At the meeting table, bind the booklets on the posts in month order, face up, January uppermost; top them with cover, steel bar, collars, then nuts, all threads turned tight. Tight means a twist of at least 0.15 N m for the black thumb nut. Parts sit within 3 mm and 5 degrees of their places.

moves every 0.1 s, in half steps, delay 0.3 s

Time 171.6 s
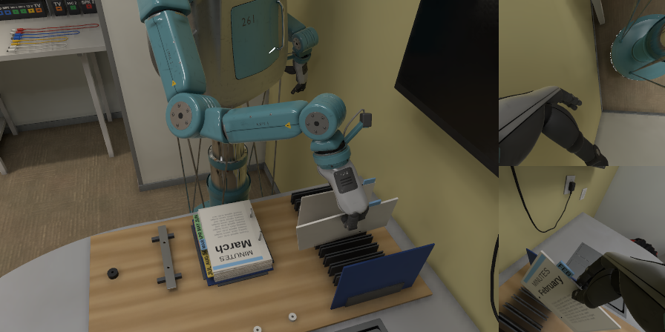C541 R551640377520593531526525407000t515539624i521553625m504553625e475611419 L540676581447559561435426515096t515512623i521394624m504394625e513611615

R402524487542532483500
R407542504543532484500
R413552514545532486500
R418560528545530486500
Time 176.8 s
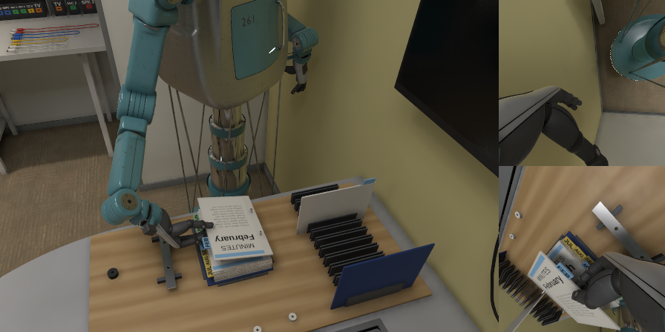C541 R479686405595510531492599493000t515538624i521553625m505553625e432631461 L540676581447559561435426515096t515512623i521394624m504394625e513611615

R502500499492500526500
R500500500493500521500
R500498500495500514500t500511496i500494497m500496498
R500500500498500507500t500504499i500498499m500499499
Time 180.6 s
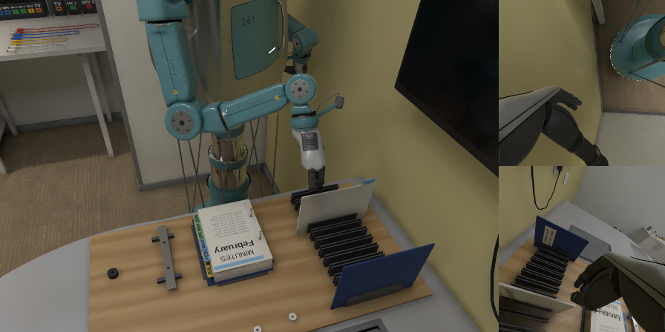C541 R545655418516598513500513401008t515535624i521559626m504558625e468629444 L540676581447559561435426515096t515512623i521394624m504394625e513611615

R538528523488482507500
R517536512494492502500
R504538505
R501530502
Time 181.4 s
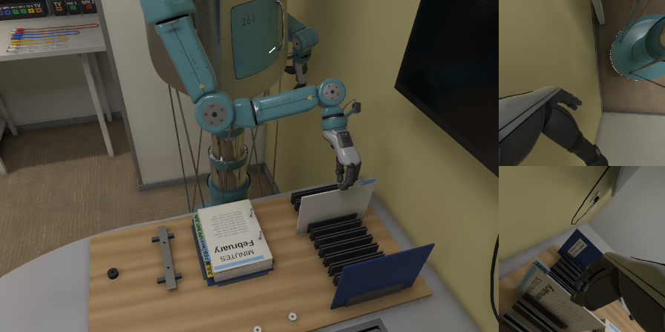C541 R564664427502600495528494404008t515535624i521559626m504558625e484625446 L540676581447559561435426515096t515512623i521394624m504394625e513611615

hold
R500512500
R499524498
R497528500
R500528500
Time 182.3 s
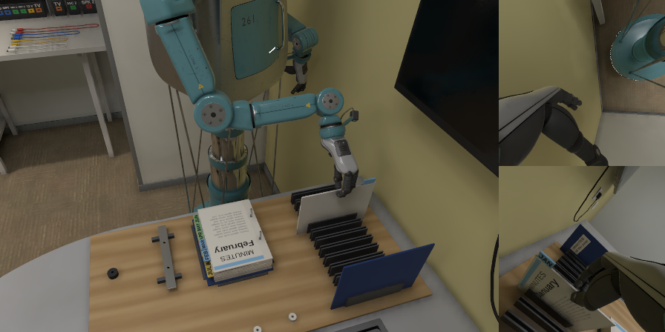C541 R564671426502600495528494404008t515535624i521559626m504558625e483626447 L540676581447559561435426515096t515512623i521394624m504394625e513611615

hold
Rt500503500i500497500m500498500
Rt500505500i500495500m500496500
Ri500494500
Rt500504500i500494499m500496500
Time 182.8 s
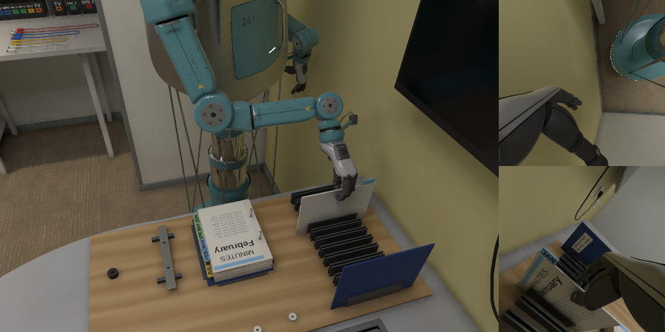C541 R564673426502600495528494404008t515535624i521559626m504558625e483626448 L540676581447559561435426515096t515512623i521394624m504394625e513611615

Rt500501499i500498499m500501500
R500500500t501507497i500496498m500499499
Rt501513495i499492497m500497498
Rt502516494i499489496m500495498
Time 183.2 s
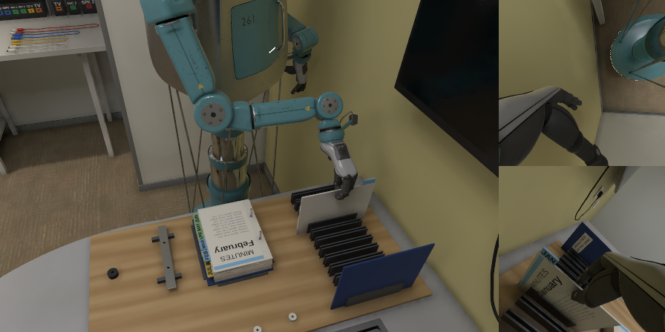C541 R564673426502600495528494404002t515538625i521554626m504555625e483626448 L540676581447559561435426515096t515512623i521394624m504394625e513611615

R500496500t501515495
R500486500
R500474500
R502462499507498502500m501496498
R500458497511498504500e509490483
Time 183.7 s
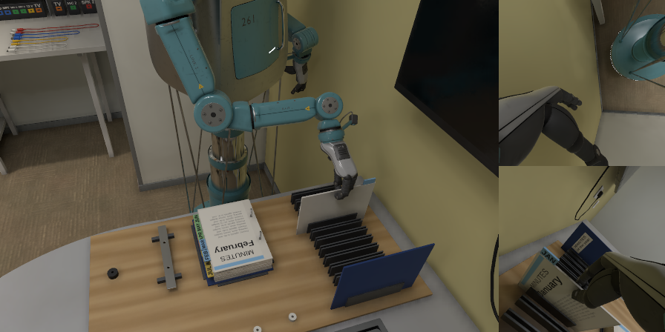C541 R564673426502600495528494404000t515539624i521553626m504554625e483626448 L540676581447559561435426515096t515512623i521394624m504394625e513611615

R500470497510500503500
hold
hold
hold
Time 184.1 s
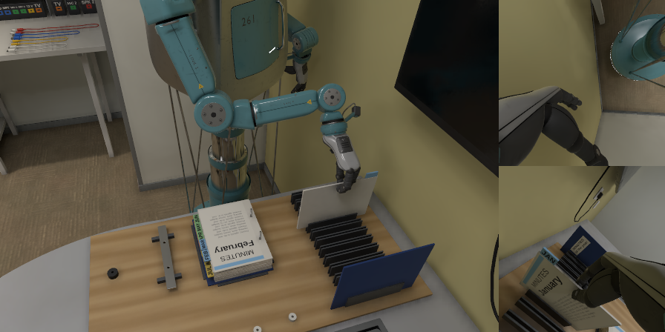C541 R564667426501600498529497404000t515540624i521553626m504554625e483625446 L540676581447559561435426515096t515512623i521394624m504394625e513611615

R492478493506500498500
R481454482515498496500
R459436463525498490500e458494452
R442428448532498483500e435490432
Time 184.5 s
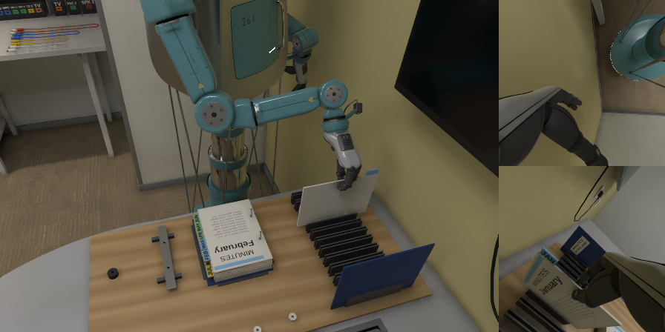C541 R564664426500600500528500404000t515540624i521553626m504554625e484624445 L540676581447559561435426515096t515512623i521394624m504394625e513611615

R428428439534500479500e420490436
R421436437536502477500e416492454
R417448438537506479500
R415460439537512479500
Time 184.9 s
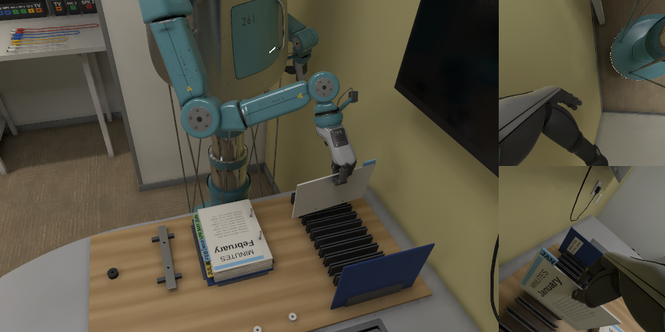C541 R557652420508598516530514406000t515540624i521553626m504554625e475623436 L541676581447559561435426515096t515512623i521394624m504394625e513611615

R414476440540516479500
R412490444543520480500
R412508452545524483500
R414524460546528485500
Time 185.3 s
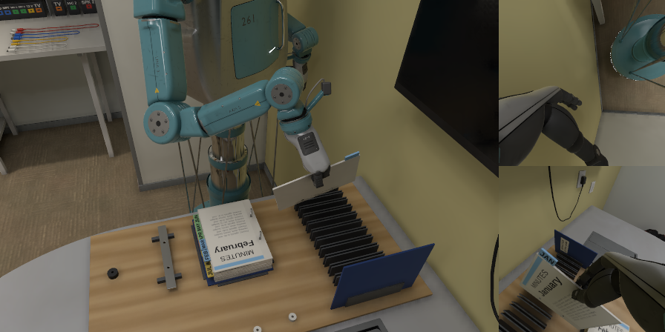C541 R541641408524588540530533410000t515540624i521553626m504554625e458622429 L540676581447559561435426515096t515512623i521394624m504394625e513611614

R417540468548532483500
R419552477549532485500
R422560487549532488500
R424564496549534488500
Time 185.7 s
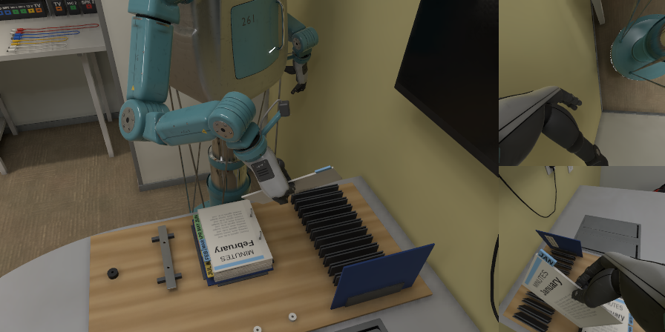C541 R523641398543567560521557421000t515539624i521553626m504554625e444623432 L540676581447559561435426515096t515512623i521394624m504394625e513611614

R428566505549536488500
R429568512549536488500
R431566518547536489500
R432564523547536489500
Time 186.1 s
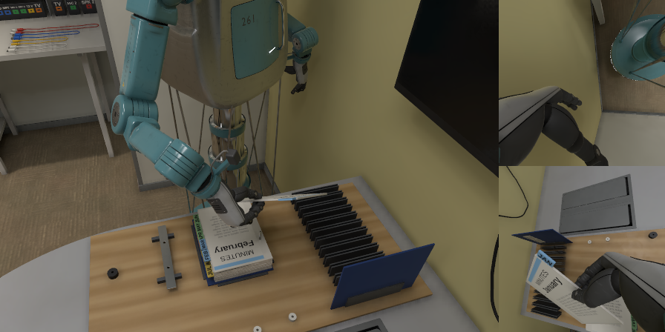C541 R509650395562542566513578438000t515539624i521553626m504554624e436626441 L540676581447559561435426515096t515512623i521394624m504394625e513611614

R434562529545536490500
R438558530544534491500
R446548529536530495500
R458538525529524495500t503515494m500497499
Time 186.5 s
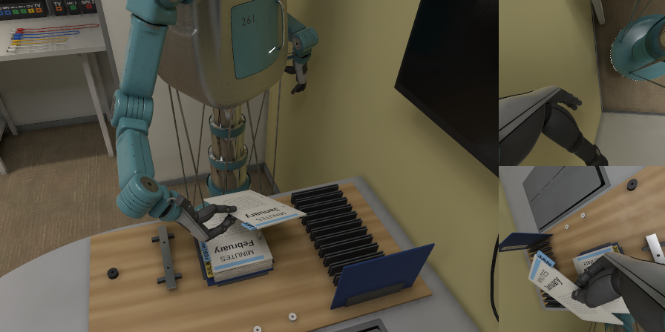C541 R495663398581514557508594466000t515539624i521553626m504554624e432628450 L540676581447559561435426515096t515512623i521394624m504394625e513611614

R470532520520518497500
R479526516514512499500
R489520511509508498500
R494516505504504499500
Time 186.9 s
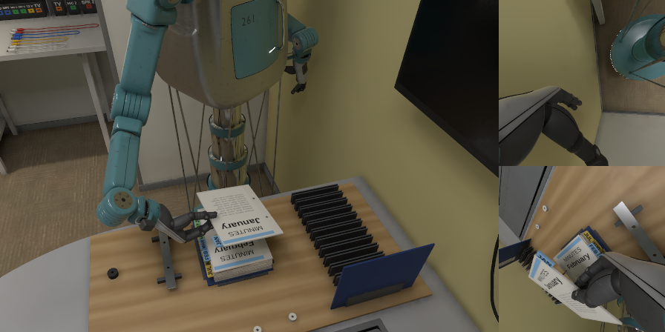C541 R482674403594493535509599495000t515539624i521553625m504554624e430629457 L540676581447559561435426515096t515512623i521394624m504394625e513611614

R498514501
R500510500
hold
hold
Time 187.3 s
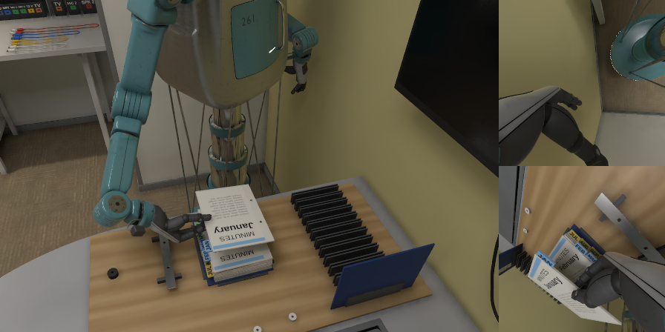C541 R479679406596489528510599502000t515539624i521553625m504554625e430629459 L540676581447559561435426515096t515512623i521394624m504394625e513611614

hold
hold
hold
hold
hold
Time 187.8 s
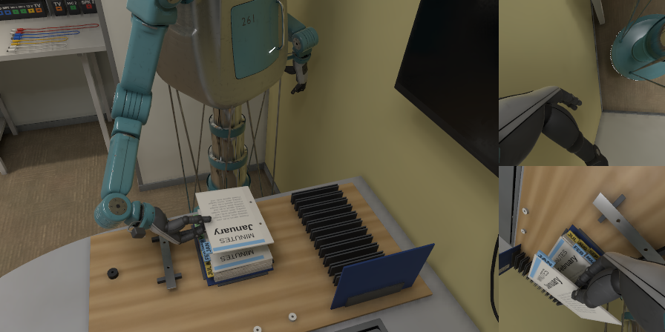C541 R479680406596490528510599502000t515539624i521553625m504554625e430629458 L540676581447559561435426515096t515512623i521394624m504394625e513611614

R502512499506498501500
R502520499508496501500
R502518499505498506500
R500508500500498513500
R501502502495500514500
R501502502496500511500
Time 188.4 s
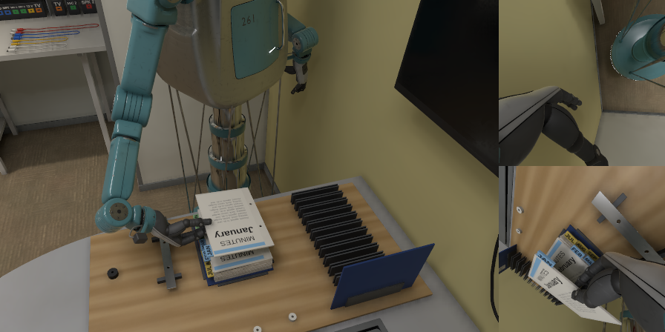C541 R479682405595489529509599505000t515539624i521553625m504554625e431629456 L540676581447559561435426515096t515512623i521394624m504394625e513611614

R501502502496504508500
R500500500499508506500
R500502503500510503500
R497504502498508501500
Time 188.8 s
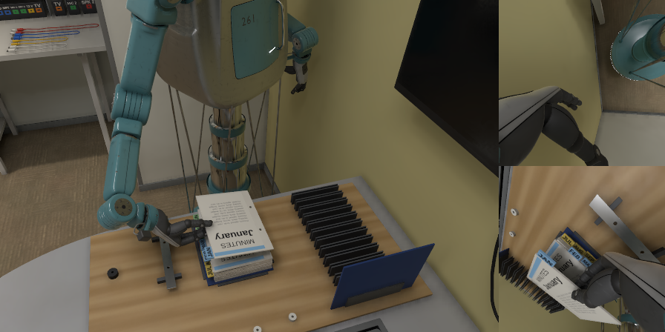C541 R479684405596499529500600503000t515539624i521553625m504554625e430629457 L540676581447559561435426515096t515512623i521394624m504394625e513611614

R498502501500504503500
R500502500501500504500
R503500500498496507500
R504498499496494508500
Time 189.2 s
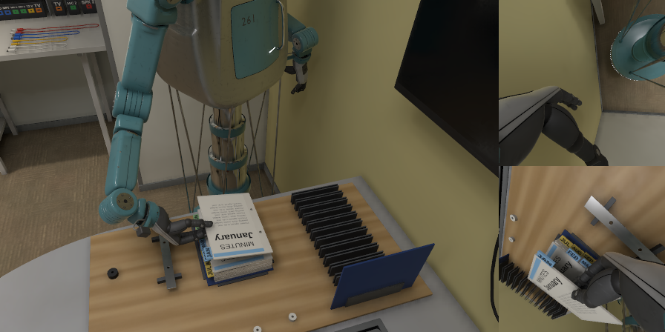C541 R479685406597502523498600502000t516539624i521553626m504554625e430630461 L540676581447559561435426515096t515512623i521394624m504394625e513611614

hold
hold
hold
R500502500499500508500
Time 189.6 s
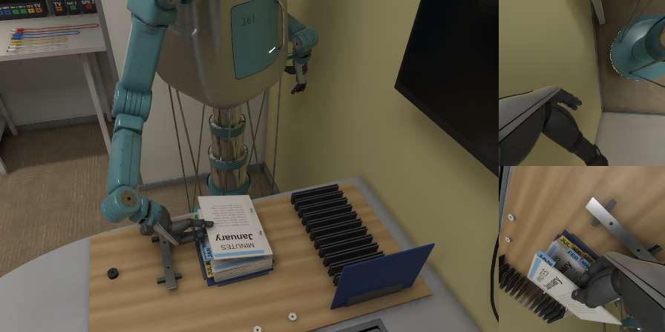C541 R480685406596507526492600501000t516539624i521553626m504554625e429629462 L540676581447559561435426515096t515512623i521394624m504394625e513611614

R502504499498500517500
R501504502494500522500
R501502502492500526500
R500500500491500527500
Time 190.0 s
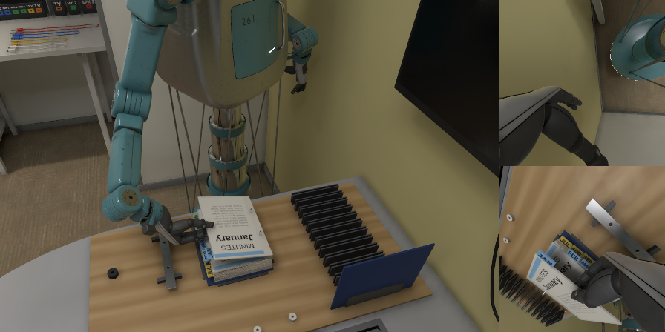C541 R480685406596511526488599500000t516539624i521553625m504554625e429629462 L540676581447559561435426515096t515512623i521394624m504394625e513611614

R500500500492500526500
R500500500495500519500
R500500500495500514500t501511496i500493497
R500500500498500507500t500504499i500497499m500499499
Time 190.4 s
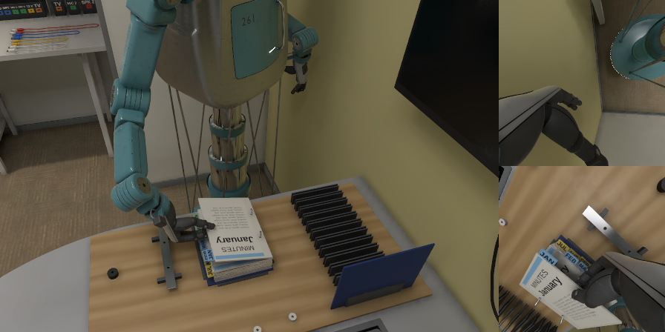C541 R480686406592530525470595495000t516540624i521553626m504554625e428629465 L540676581447559561435426515096t515512623i521394624m504394625e513611614

Rt500499500i500501500m500501500
Rt500498500m500501500
Rt500498500i499501500m500502500
Rt500498500i500502500m500502500
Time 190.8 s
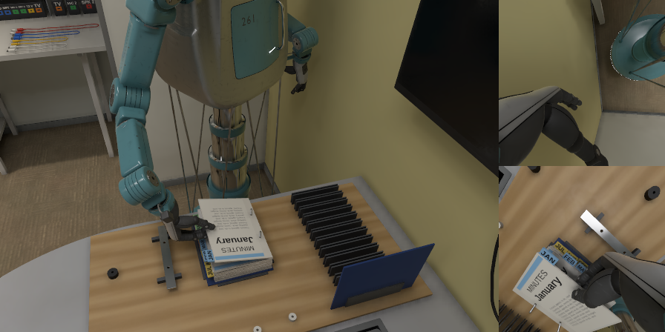C541 R480687406589539524462592492001t515539624i521554626m504556625e427629466 L540676581447559561435426515096t515512623i521394624m504394625e513611614

Rt500496500i500504500m500503500
Rt500498500i500504499m500503500
hold
Ri500500499
Ri500499500
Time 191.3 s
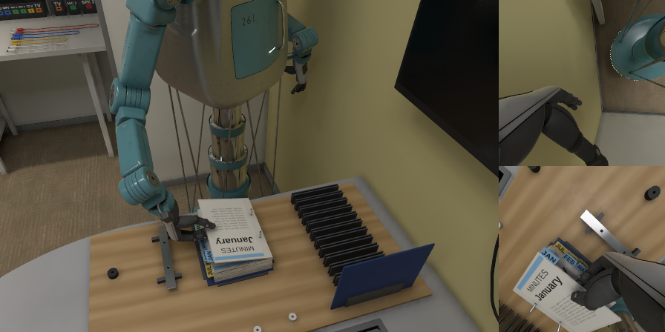C541 R480687406589539524462592492008t515535624i521558626m504559625e427629466 L540676581447559561435426515096t515512623i521394624m504394625e513611614

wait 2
R494500499497500510500
R488500497494500522500i500499500
R478500494494500525500
R474498490493500521500m500498500
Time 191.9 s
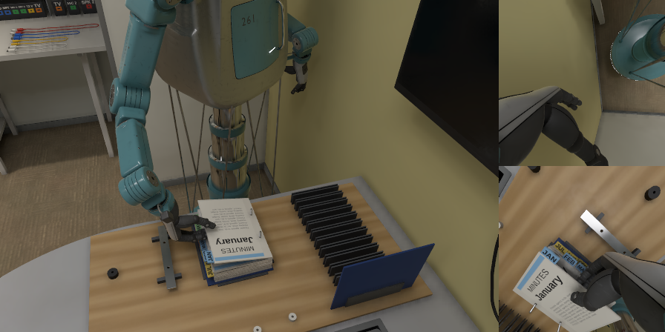C541 R480687406589539524462592492010t515535624i521559625m504561625e427629466 L540676581447559561435426515096t515512623i521394624m504394625e513611614

R481490482492496516500t500503499i500497499
R499480473489488516500t501509498i500494498m500497499
R541468461485476517500t501514496i500491497m500496498
R579460452481466517500t500498501i500501501m500499500
